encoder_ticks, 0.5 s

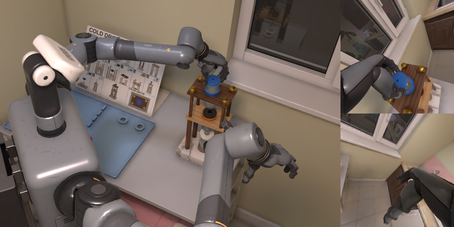R joints 79 94 -65 133 74 -69 64, 542 -224 1335, 0 0 -100, 100 0 0, 96, tips 17 -13 122, 29 106 123, 6 107 125, -18 107 121. L joints 43 63 -39 101 51 -69 44, 666 282 1200, 0 -1 -100, -100 -1 0, 43, tips 17 -14 123, 26 -75 124, 6 -74 125, -14 -43 56. Torso joints 868. Base. Camera -14 -780 2315, 30 62 -72, 91 -40 3
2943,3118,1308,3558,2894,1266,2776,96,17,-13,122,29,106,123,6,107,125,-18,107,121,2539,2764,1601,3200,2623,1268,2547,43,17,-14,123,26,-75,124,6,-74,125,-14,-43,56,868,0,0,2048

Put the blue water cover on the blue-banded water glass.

2943,3118,1307,3558,2894,1266,2776,96,17,-13,122,29,106,124,6,107,125,-18,107,121,2544,2758,1599,3194,2622,1267,2545,29,18,-35,119,26,-64,123,6,-63,121,-13,-43,56,868,0,0,2048
